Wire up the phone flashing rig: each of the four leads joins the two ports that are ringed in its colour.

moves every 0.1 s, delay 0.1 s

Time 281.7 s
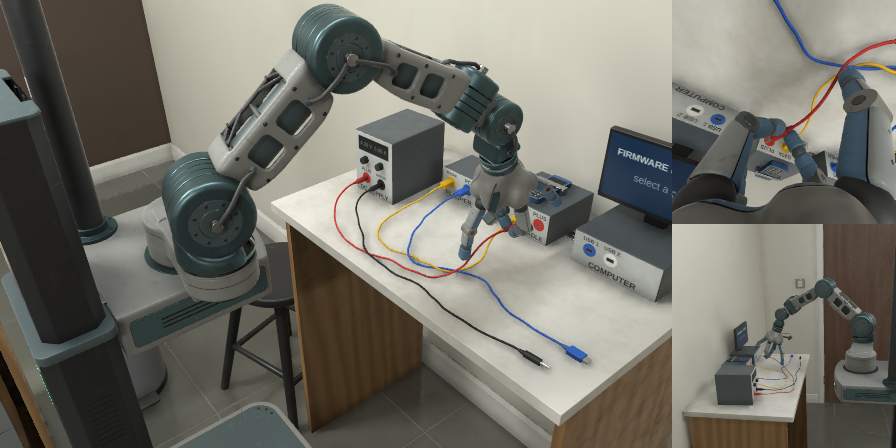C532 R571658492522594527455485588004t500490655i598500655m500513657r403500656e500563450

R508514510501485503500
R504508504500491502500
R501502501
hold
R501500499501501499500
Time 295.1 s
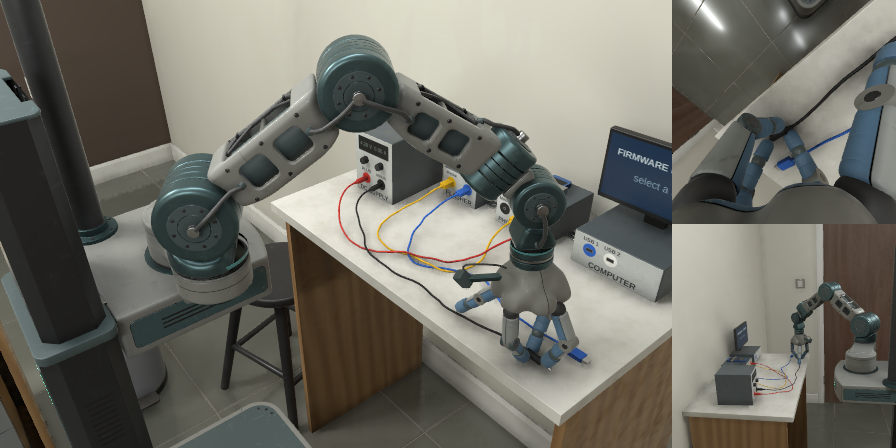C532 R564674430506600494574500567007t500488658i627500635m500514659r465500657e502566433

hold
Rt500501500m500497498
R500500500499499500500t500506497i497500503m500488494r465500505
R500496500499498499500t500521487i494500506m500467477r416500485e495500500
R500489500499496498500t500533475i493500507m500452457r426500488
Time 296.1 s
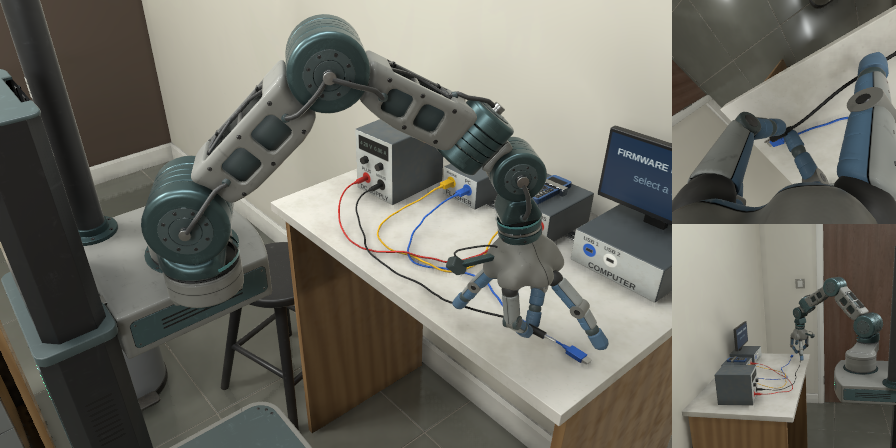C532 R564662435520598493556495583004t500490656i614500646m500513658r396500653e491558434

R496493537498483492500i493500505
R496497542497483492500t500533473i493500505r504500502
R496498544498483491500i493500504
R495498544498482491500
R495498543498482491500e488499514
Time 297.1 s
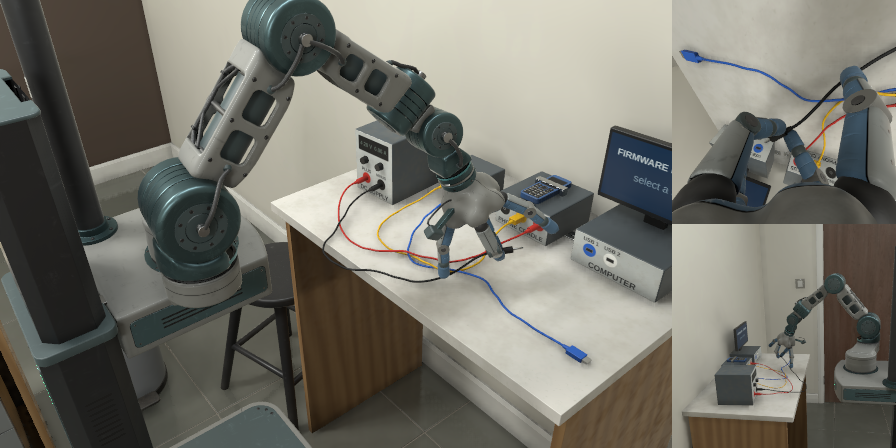C532 R560659479544590505493498600004t500490655i599500655m500513658r402500656e482554451

R497498543492482503500
R497498543492482503500
R497498543493482502500
R496498543493482502500e506507522
R497500542492483503500
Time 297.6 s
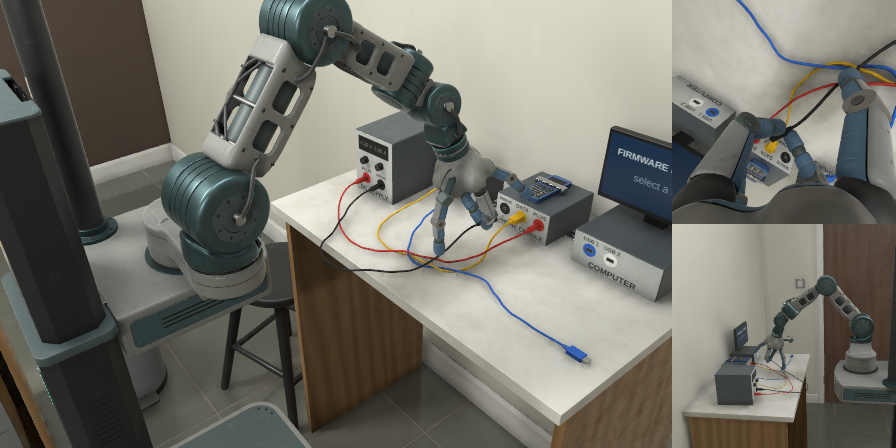C532 R558658502538592506460511591004t500490655i598500655m500513658r402500656e487556462

R502508536492483503500
R507516527493483503500
R506513514496489502500
hold
R500500500
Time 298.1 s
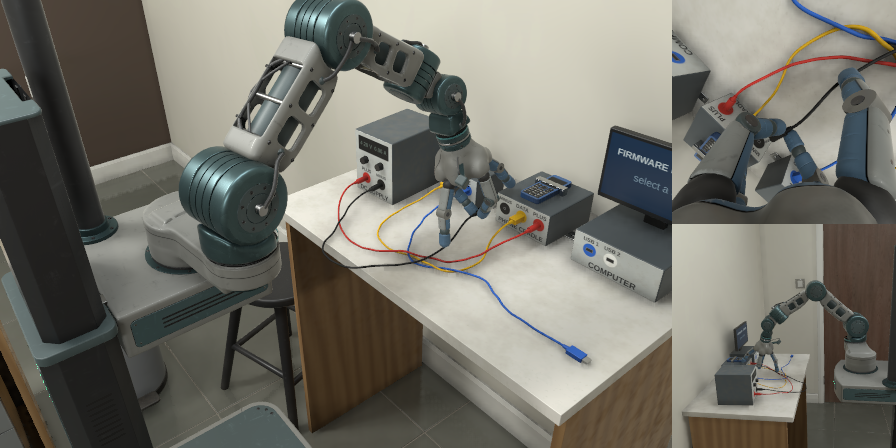C532 R560662514533594504440517578004t500490655i598500655m500513658r402500656e493561472

hold
hold
Rt500532477i516500490r484500490
Ri522500486r480500488
Ri521500486r481500487
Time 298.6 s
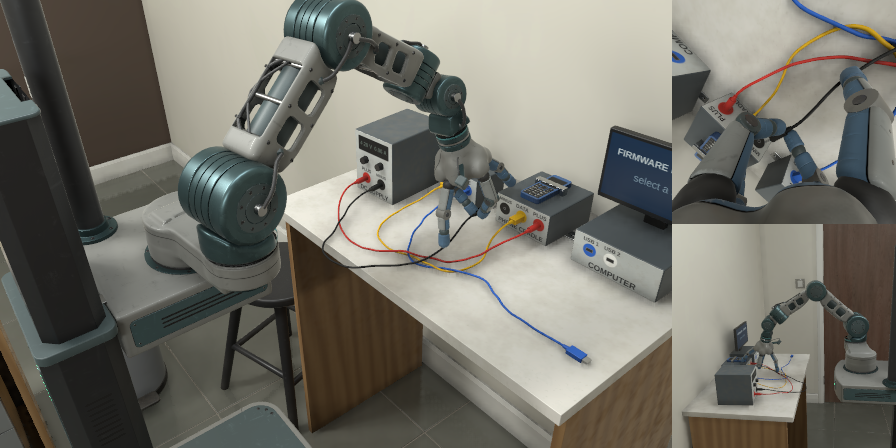C532 R560662513533594504441517579004t500490656i608500649m500513658r392500650e493561471

Ri517500487r484500487
Ri511500491
Rt500532476
Rr497500497
hold
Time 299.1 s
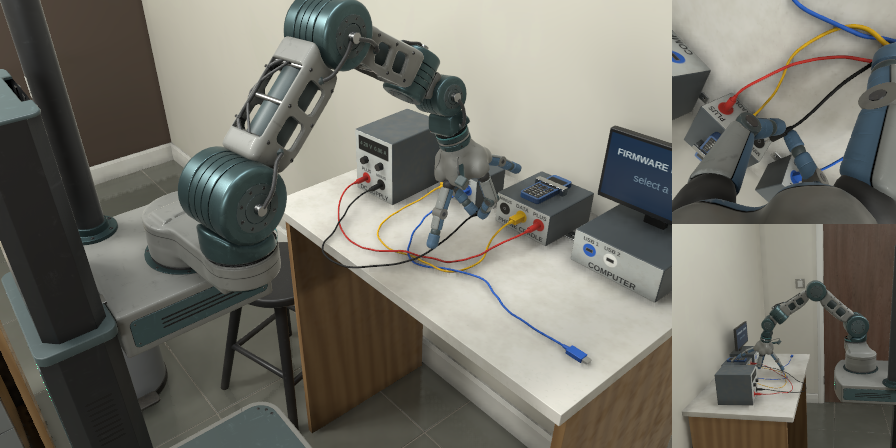C532 R560662513533594504441517579004t500490656i626500636m500513658r377500638e493561471

hold
R503505501498498501500
R506510503497497501500
R511511507497497501500
R514509510498497501500
R513505509
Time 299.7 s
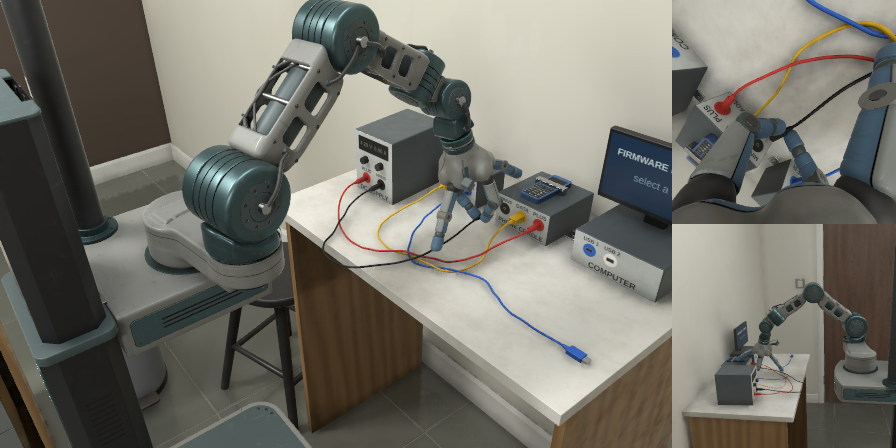C532 R563666515531595502438519576004t500490656i627500635m500513658r377500638e498565476

R511502508
R508499506
R507500505
R505500503
hold
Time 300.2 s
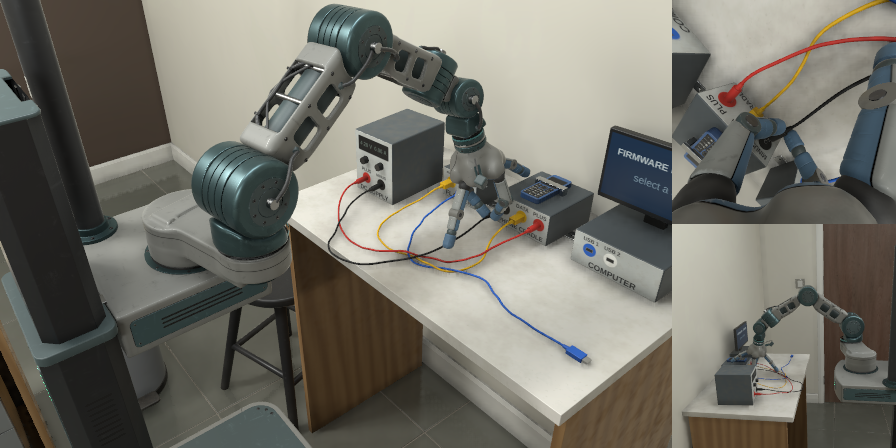C532 R568667519531595502437519575004t500490656i627500635m500513658r377500638e501567478

hold
hold
R503500503
R506500505
R509500507
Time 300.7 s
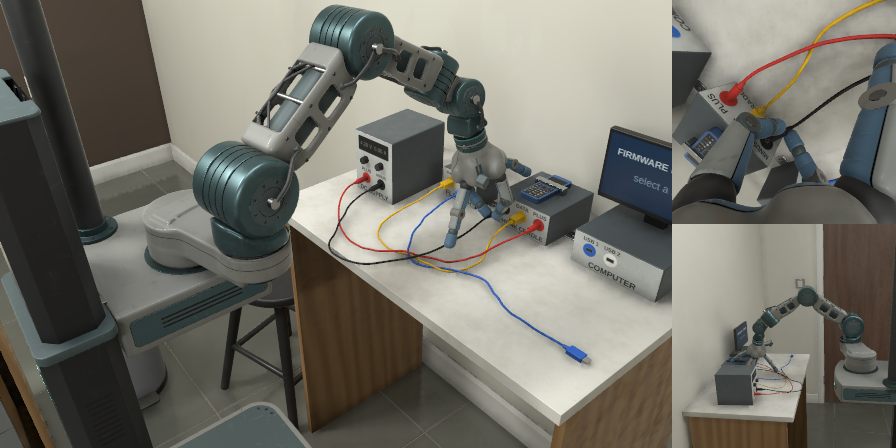C532 R568667519531595502437519575004t500490656i627500635m500513658r377500638e502568479

R510500507
R509499507
R511498509
hold
R508500506
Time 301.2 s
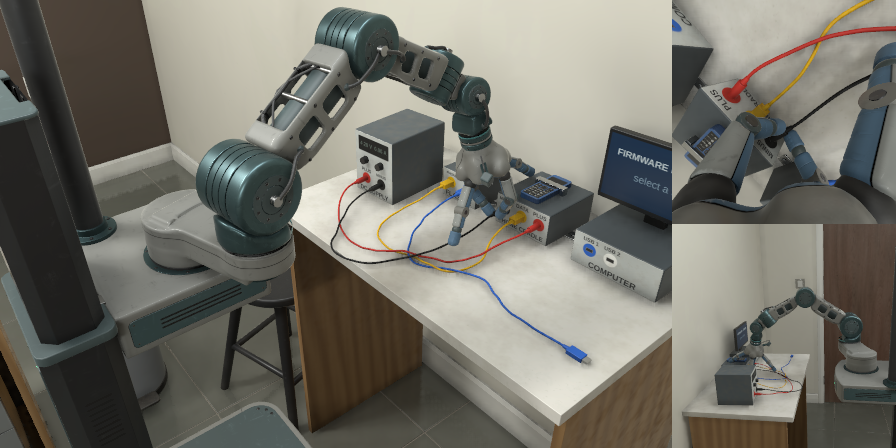C532 R571667521530595501436519575004t500490656i627500635m500513658r377500638e504569481

hold
hold
R505499503
R502499502
R500499500
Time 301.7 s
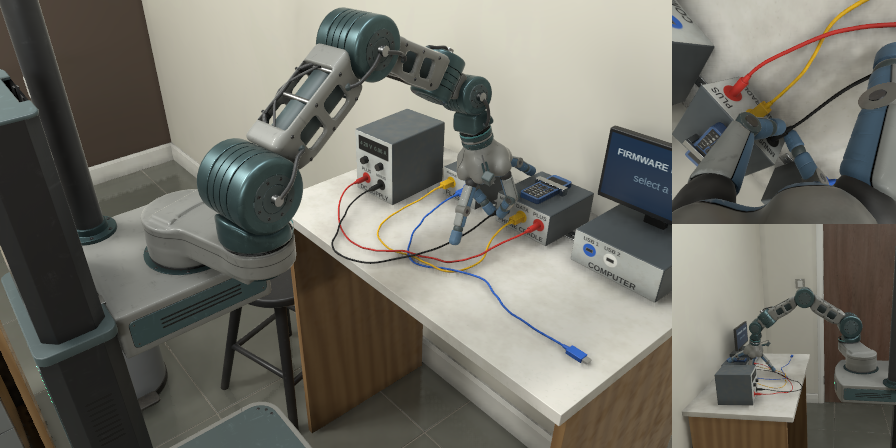C532 R571667521530595501436519575004t500490656i627500635m500513658r377500638e503569481

R498499499e497502497
hold
hold
R499500499
hold
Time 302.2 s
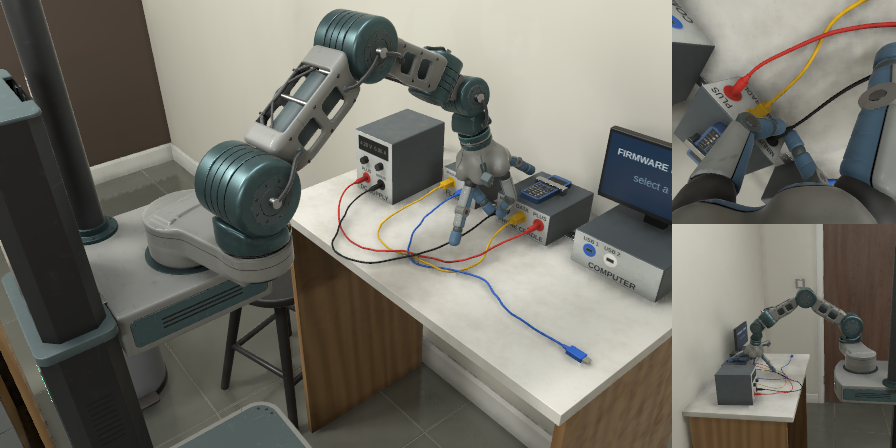C532 R570667521531595502437519575004t500490656i627500635m500513658r377500638e502569480

hold
R499500500t500496499i498500503m500483487r499500500
R500500501t500486502m500509499
Rt500485502m500511499r501500501
Rt500488502m500513500r501500501
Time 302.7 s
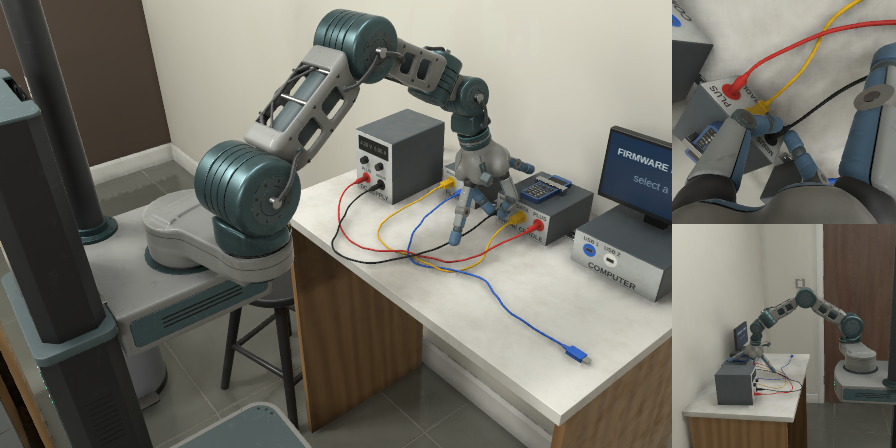C532 R570667521531595502437519575019t500479657i625500637m500517656r376500638e503569480

R500500500t500499500m500506501
R500499501t500503500m500500501
R498494500t500504500m500497501
R496488499
R492481497
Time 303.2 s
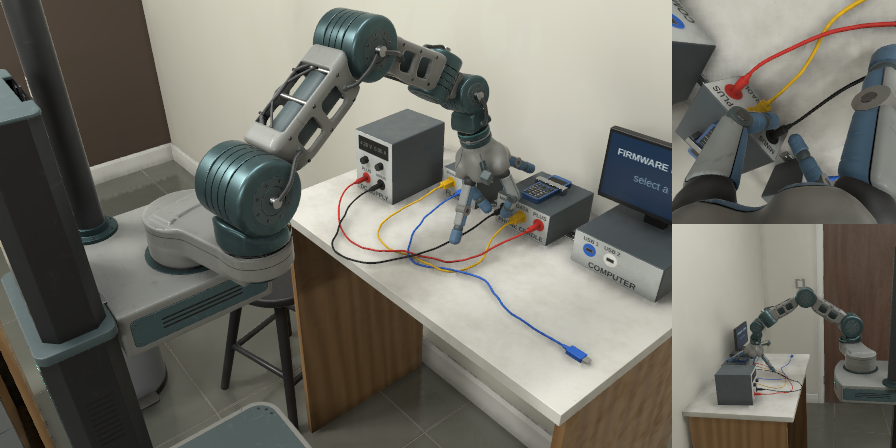C532 R570664521531595502437519575023t500480658i624500638m500521658r376500638e501567479

R488477493
R484473487
R482472484
R488481488499500501500
hold
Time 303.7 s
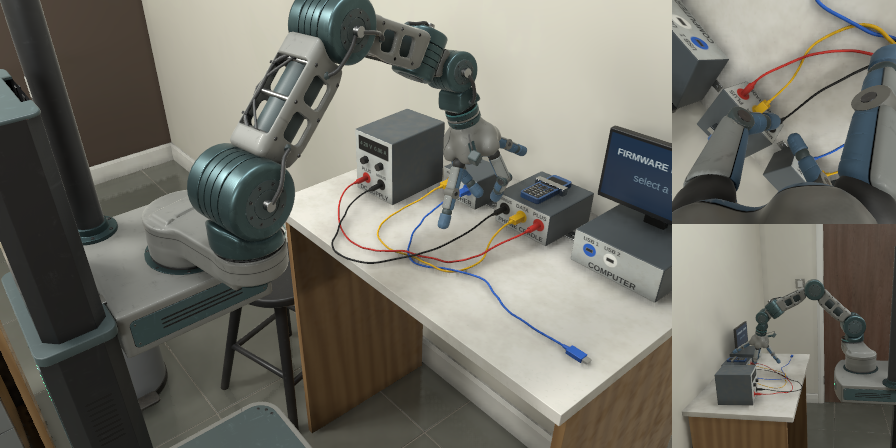C532 R562652515531595502437519575021t500480658i624500638m500520658r376500638e494558472

hold
hold
hold
Rt500498500i503500497m500502500r510500508
Rr521500515
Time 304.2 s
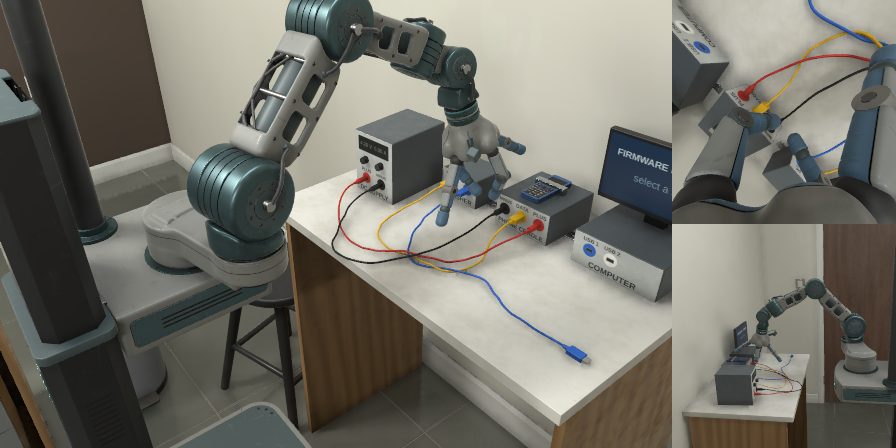C532 R562652515530595502437519575022t500480658i624500638m500520658r378500640e494558472

Rr516500512
Rr522500513
Rr523500511
Rr523500510
Rr524500508
